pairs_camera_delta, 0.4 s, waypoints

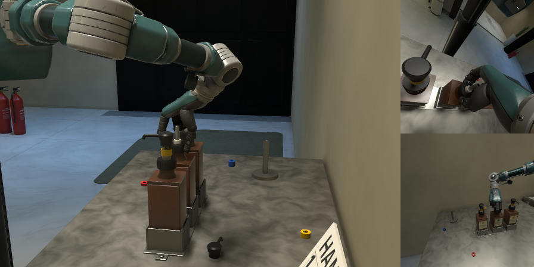R -53 29 1067, 0 97 25, -88 -12 46, 33, tips 15 23 124, 24 70 125, 6 72 125, -10 42 57, -22 41 51. Base. Camera 506, 0 -96 -27

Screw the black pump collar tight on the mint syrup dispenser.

position x=+0 y=+1 z=+1 rotation rx=+0.0 ry=+13.8 rz=+3.4 grip=-15 thumb thumb_x=+6 thumb_y=+36 thumb_z=-14 index index_x=-3 index_y=-19 index_z=-6 middle middle_x=-1 middle_y=-18 middle_z=-7 ring ring_x=-1 ring_y=+1 ring_z=-1 little little_x=+0 little_y=+0 little_z=+0 | base forward=+0 left=+0 turn_left=+0.0
